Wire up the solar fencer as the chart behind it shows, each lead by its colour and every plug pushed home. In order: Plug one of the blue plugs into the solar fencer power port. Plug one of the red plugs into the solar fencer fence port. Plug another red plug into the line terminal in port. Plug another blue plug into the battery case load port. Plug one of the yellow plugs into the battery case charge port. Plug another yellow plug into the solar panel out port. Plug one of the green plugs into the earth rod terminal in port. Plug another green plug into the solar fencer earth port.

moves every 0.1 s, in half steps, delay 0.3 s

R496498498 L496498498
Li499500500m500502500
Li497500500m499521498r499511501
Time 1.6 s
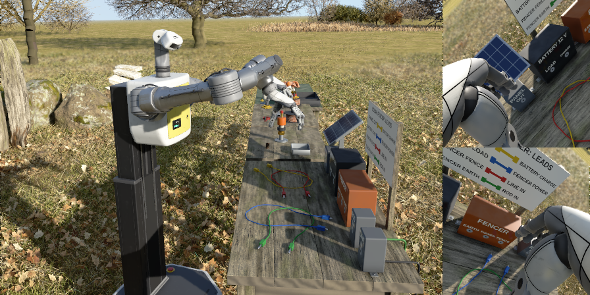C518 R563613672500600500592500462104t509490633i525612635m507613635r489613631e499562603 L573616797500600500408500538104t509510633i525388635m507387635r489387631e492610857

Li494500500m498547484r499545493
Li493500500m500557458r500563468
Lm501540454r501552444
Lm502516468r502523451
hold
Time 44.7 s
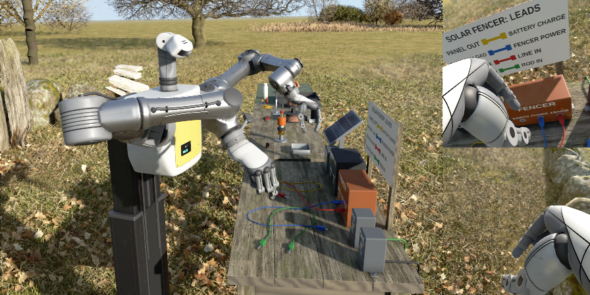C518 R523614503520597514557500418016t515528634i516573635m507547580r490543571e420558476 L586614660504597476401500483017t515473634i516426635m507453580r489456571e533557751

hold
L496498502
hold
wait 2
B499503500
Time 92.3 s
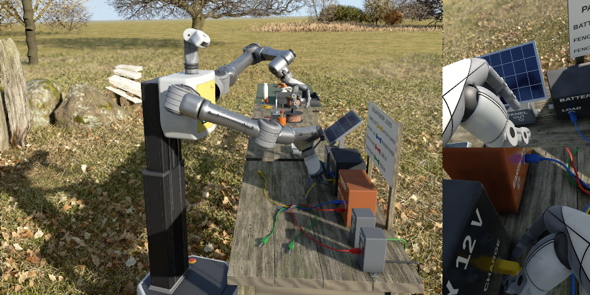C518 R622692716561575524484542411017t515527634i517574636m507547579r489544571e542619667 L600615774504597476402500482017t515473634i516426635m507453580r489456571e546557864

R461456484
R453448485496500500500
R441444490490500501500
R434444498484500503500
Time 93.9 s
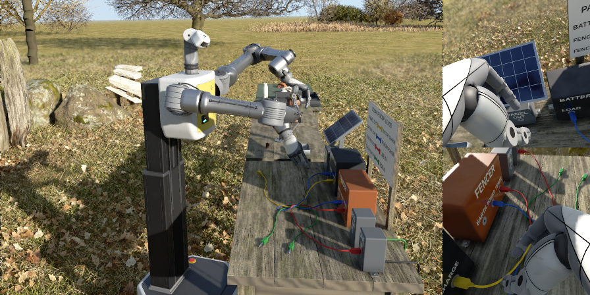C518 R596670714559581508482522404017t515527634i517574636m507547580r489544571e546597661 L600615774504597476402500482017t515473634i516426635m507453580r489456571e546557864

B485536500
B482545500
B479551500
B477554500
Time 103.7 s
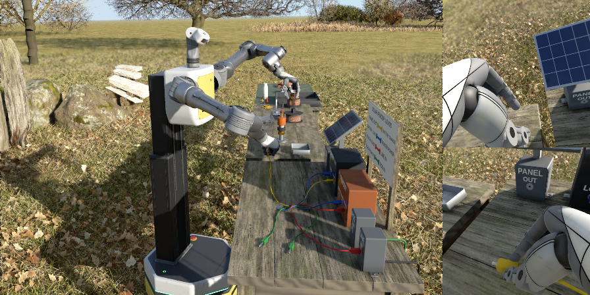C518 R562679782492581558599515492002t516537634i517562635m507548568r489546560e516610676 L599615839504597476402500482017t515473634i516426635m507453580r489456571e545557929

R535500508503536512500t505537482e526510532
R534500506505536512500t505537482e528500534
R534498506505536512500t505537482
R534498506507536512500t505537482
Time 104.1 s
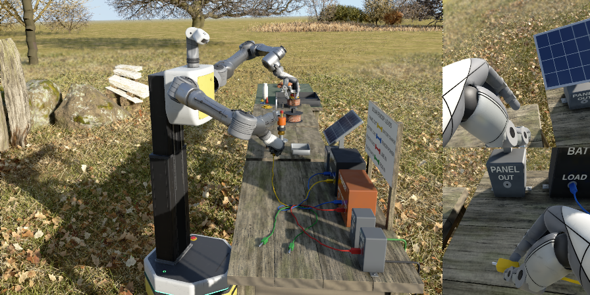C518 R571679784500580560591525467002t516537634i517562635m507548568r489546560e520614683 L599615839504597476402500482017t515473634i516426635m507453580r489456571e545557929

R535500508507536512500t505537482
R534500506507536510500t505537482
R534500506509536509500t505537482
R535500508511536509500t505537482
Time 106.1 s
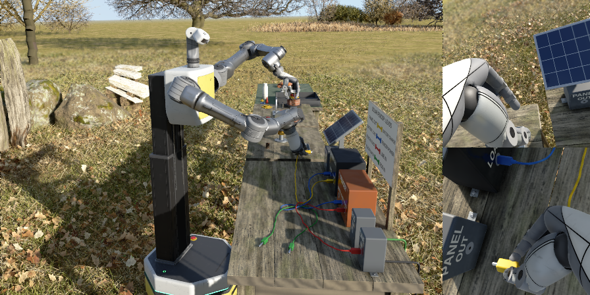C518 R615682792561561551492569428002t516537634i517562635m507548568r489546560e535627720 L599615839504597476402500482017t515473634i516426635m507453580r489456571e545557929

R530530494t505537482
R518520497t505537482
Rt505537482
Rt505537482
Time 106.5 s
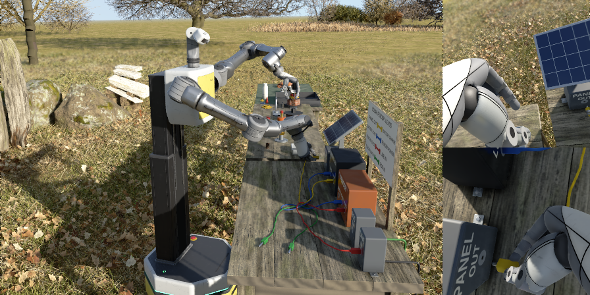C518 R625690791564559549488571430002t516537634i517562635m507548568r489546560e536628727 L599615839504597476402500482017t515473634i516426635m507453580r489456571e545557929

Rt505537482i508463480
R498498498t505537482
Rt505537482
R500498500500502498500t505537482
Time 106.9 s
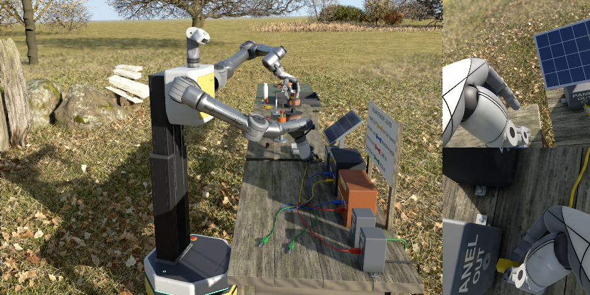C518 R627692791564559549488571430002t516537634i517562635m507548568r489546560e536629728 L599615839504597476402500482017t515473634i516426635m507453580r489456571e545557929

R502500500500504496500t505537482
R506500500t505537482e509488511
R510498497t505537482e511480511
R512496495t505537482e509484513
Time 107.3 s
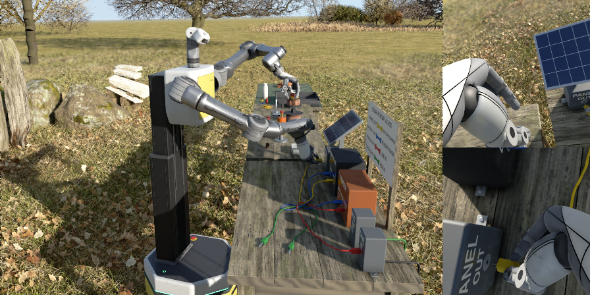C518 R627692791565559548488571430002t516537634i517563636m507548568r489546560e536629728 L599615839504597476402500482017t515473634i516426635m507453580r489456571e545557929

R512496497t505537482
R514498497t505537482
R516500497t505537482
R520500497t505537482
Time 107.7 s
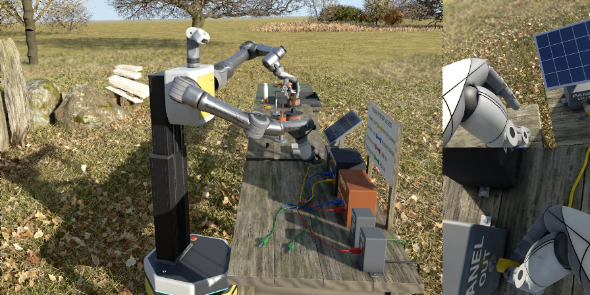C518 R630693791566558548488571430002t516537634i517562636m507548568r489546560e538626730 L599615839504597476402500482017t515473634i516426635m507453580r489456571e545557929

R524500496t505537482
Rt505537482
Rt505537482
Rt505537482
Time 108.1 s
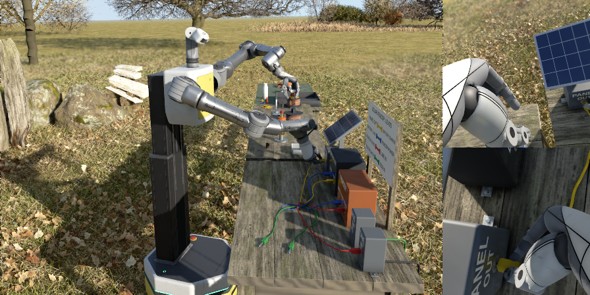C518 R632692790566558548488571430002t516537634i517563636m507548568r489546560e538625732 L599614839505597476402500482017t515473634i516426635m507453580r489456571e545557929

Rt505537482
Rt505537482
R512500497t505537482
R504500498t505537482
R496498498t505537482
R494498498t505537482
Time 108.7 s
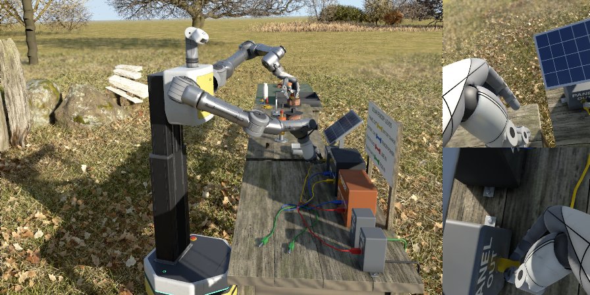C518 R632692790566558548488571430002t516538634i517563636m507548568r489546560e538625732 L599614839505597476402500482017t515473634i516426635m507453580r489456571e545557929

Rt505537482
Rt505537482
Rt505537482
Rt505536483i508463480
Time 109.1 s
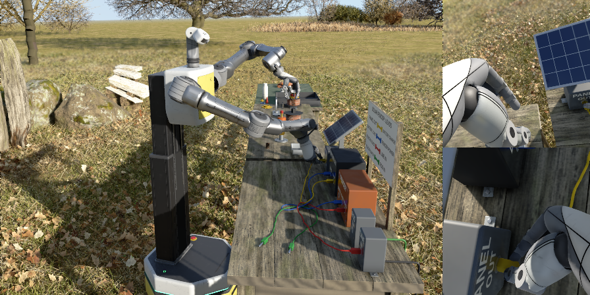C518 R631692790566558548488571430002t516537634i517562636m507548568r489546560e538625731 L600615839504597476402500482017t515473634i516426635m507453580r489456571e545557929

R498498498t503525490i505475488m500500502r500499503
Rt500504498i501496497m500500505r500497507
R498498498t498492500i499510499m500499507r500499508
Rt498490500i499512500r500499506
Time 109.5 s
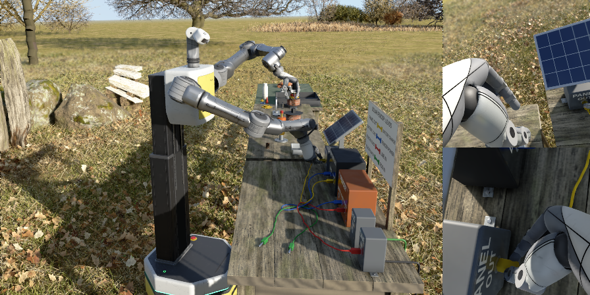C518 R631692790566558548488571430002t516537634i517562636m507548568r489546560e538625731 L599615839504597476402500482017t515473634i516426635m507453580r489456571e545557929

Rt498490501i499512501r500499505
Rt499495501i499504501m500500502r500499503
Rt500499500m500500502
Rt500502500i500498500m499500502
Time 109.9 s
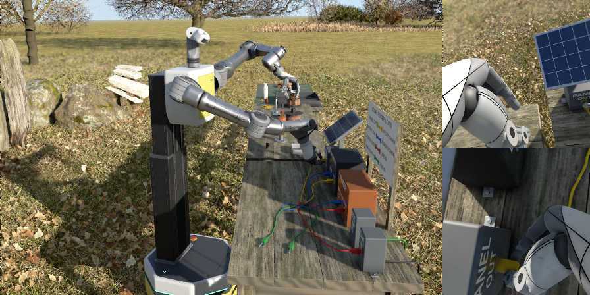C518 R632692790566558548488571430015t515529634i516572635m507547575r489544569e538625731 L599615839504597476402500482017t515473634i516426635m507453580r489456571e545557929

Rm499500502
Rt500501500m500500502
Rm500500502
Rm500500502
R494496496
R481484487
R468472476
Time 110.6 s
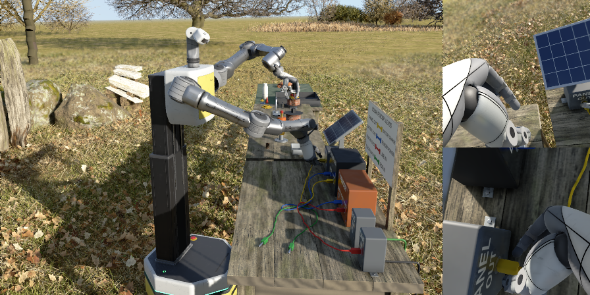C518 R632692790566558548488571430017t515528634i516574636m507547579r489543571e538625731 L599615839504597476402500482017t515473634i516426635m507453580r489456571e545557929

R456462467500498500500
R449456457498496500500
R444452447494492502500
R442450440490488505500
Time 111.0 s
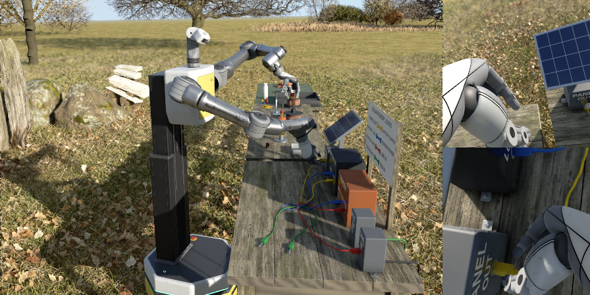C518 R627689787566558548488571430017t515528634i516574636m507547580r489543571e537624721 L599615839504597476402500482017t515473634i516426635m507453580r489456571e545557929

R439448432488482507500
R439448428487480509500
R437446424485480509500e471460422
R437448424482478507500
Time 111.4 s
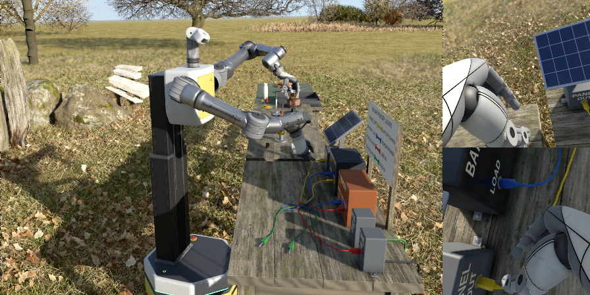C518 R616679776562561549492567426017t515528634i516574636m507547580r489543571e532618703 L599615839504597476402500482017t515473634i516426635m507453580r489456571e545557929

R437448424482478507500
R437446426484478507500
R437446426484480507500
R437448424482480507500
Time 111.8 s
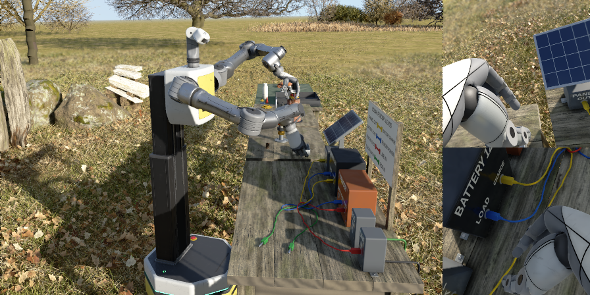C518 R602668760551570549501557418017t515528634i516574636m507547580r489543571e525609686 L599615839504597476402500482017t515473634i516426635m507453580r489456571e545557929

R437448426482480507500
R437448426482480505500
R437448426482480505500
R437446424482480505500
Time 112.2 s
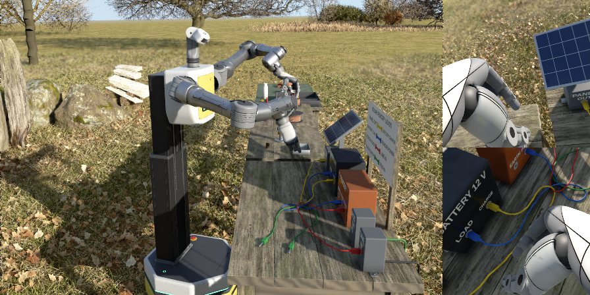C518 R589657744541578547511547412017t515528634i516574636m507547580r489543571e515597672 L599615839504597476402500482017t515473634i516426635m507453580r489456571e545557929

R437448424482480505500
R437448426482480503500
R435446426482482503500
R435448426482482503500
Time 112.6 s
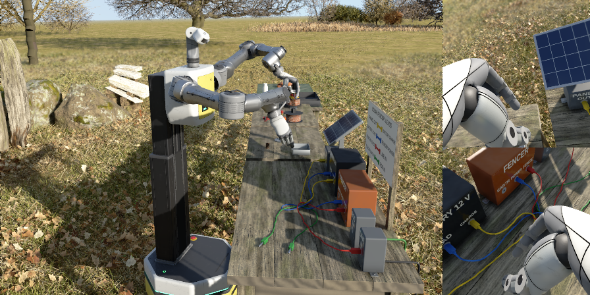C518 R576647728532585542522536410017t515528634i516574636m507547580r489543571e501585661 L599615839504597476402500482017t515473634i516426635m507453580r489456571e545557929

R435448426482482503500
R437448428482482501500
R437448428482482501500
R437448428482482501500
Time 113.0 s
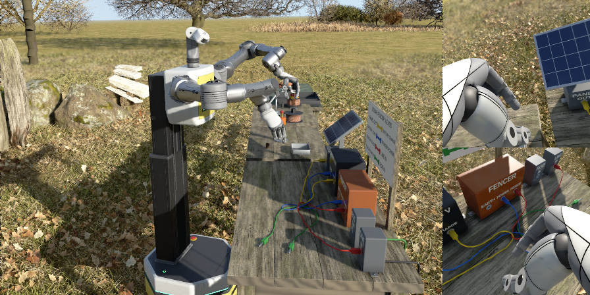C518 R562636712526590534534525409017t515528634i516574636m507547580r489543571e481574652 L599615839504597476402500482017t515473634i516426635m507453580r489456571e545557929

R437448428482484499500
R437450430482484499500
R440454434484484499500
R446458439486486499500
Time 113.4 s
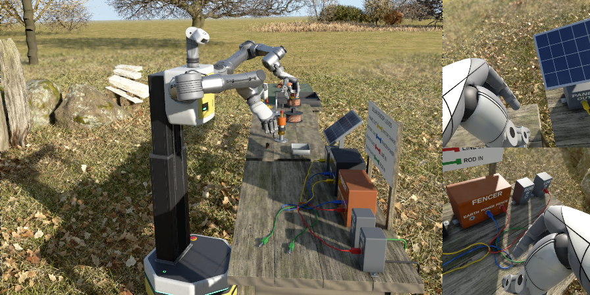C518 R549625696522594525546513412017t515528634i516574636m507547580r489543571e457564649 L599615838504597476402500482017t515473634i516426635m507453580r489456571e545557929

R459466455490490499500
R472478470492494499500
R487490487
hold
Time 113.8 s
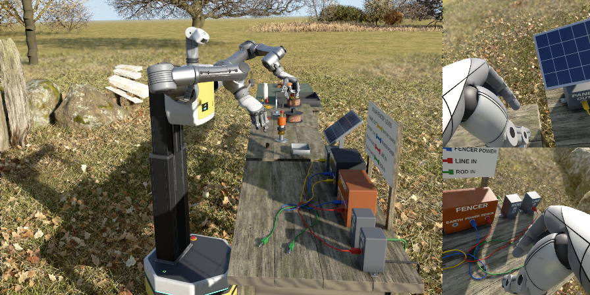C518 R537616682520597516555502417017t515528634i516574636m507547580r489543571e435558652 L599614838504597476402500482017t515473634i516426635m507453580r489456571e545557929

hold
R498498500
hold
B501496500
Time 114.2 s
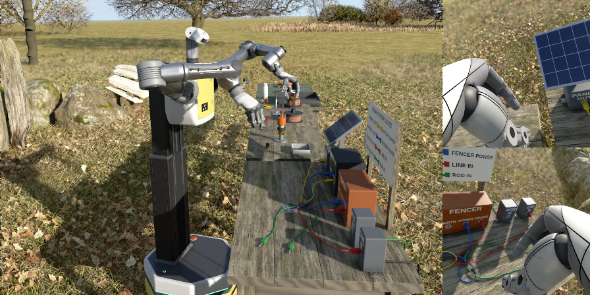C518 R535614679521597514557500418017t515528634i516574636m507547580r489543571e432557653 L599615838504597476402500482017t515473634i516426635m507453580r489456571e545557929

B502490500
B503484501
B504478501
B506471500
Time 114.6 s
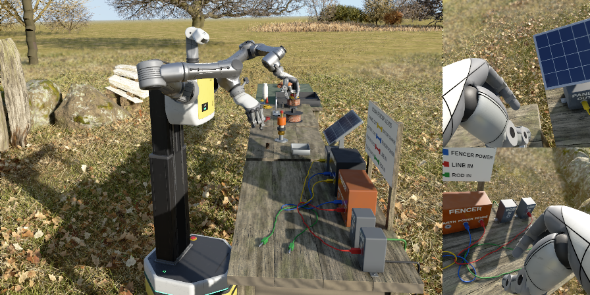C518 R535614678521597514557500418017t515528634i516574636m507547580r489543571e431557652 L599615838504597476402500482017t515473634i516426635m507453580r489456571e545557927

B507464500
B508459501
B509454501
B510449500
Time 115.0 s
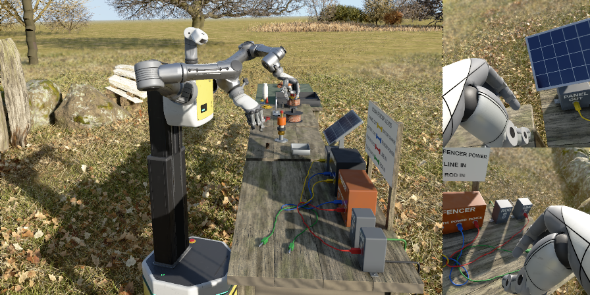C518 R533614668521597514557500418017t515528634i516574636m507547580r489543571e429557640 L597615827504597476402500482017t515473634i516426635m507453580r489456571e543557915

B510444500
B511441501
B512438501
B513434501
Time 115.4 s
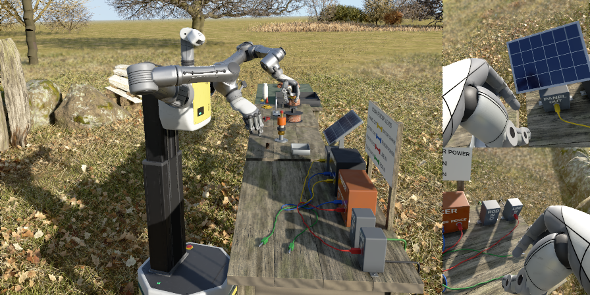C518 R529614647521597514557500418017t515528634i516574636m507547580r489543571e426557618 L593615807504597476402500481017t515473634i516426635m507453580r489456571e538557894

B514431501
B514429501
B514428501
B514428501
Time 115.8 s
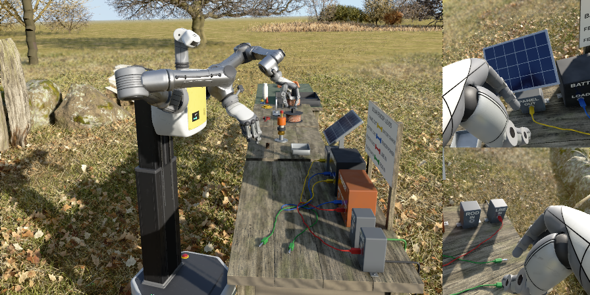C518 R524614620521597514557500418017t515528634i516574636m507547580r489543571e421557590 L588615780505597476402500481017t515473634i516426635m507453580r489456571e532557866

B514428501
B514428501
B514429501
B513431501
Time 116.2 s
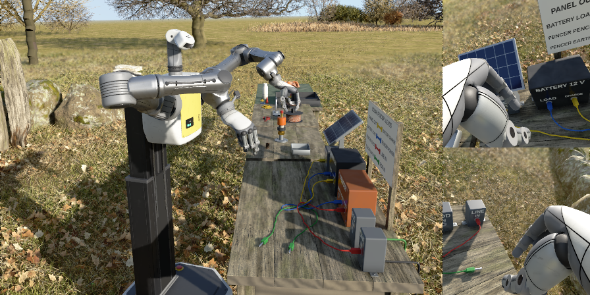C518 R519614589521597514558500418017t515528634i516574636m507547580r489543571e416557559 L582614749505597476402500481017t515473634i516426635m507453580r489456571e526557835

B513433500
B513436500
B512439501
B511443501
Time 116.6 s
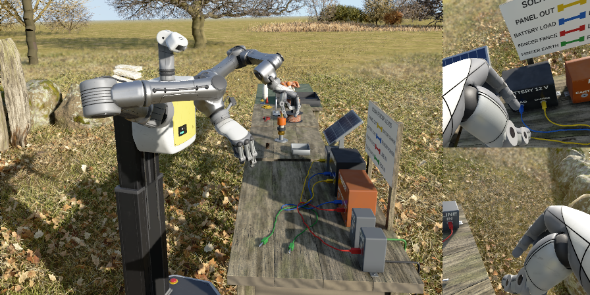C518 R514614558520597515558500418017t515528634i516574636m507547580r489543571e411557529 L576614719505597476402500480017t515473634i516426635m507453580r489456571e521557805

B510447501
B509453501
B508458501
B507463500
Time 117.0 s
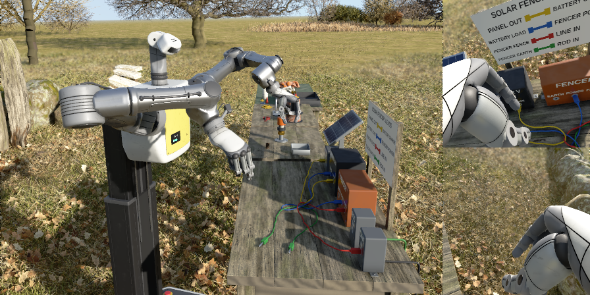C518 R510614533521597515558500419017t515528634i516574636m507547580r489543571e407557504 L572614693505597476402500480017t515473634i516426635m507453580r489456571e516557781

B506469500
B505475500
B504481500
B502488500
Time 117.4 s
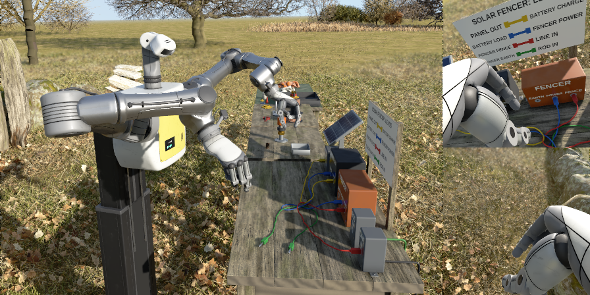C518 R507614515520597515558500419017t515528634i516574636m507547580r489543571e404557487 L568614676505597476402500480017t515473634i516426635m507453580r489456571e513557765

B501495500
hold
hold
hold
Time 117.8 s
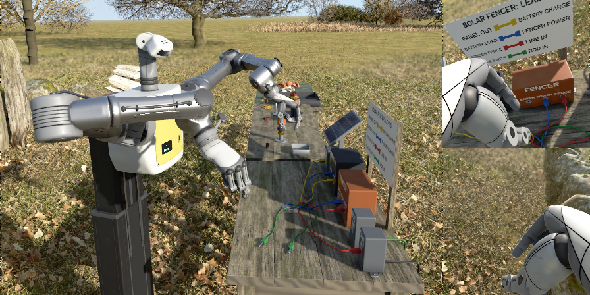C518 R505615508520597515558500419017t515528634i516574636m507547580r489543571e403557481 L567614668505597476402500480017t515473634i516426635m507453580r489456571e512557759

hold
hold
hold
hold
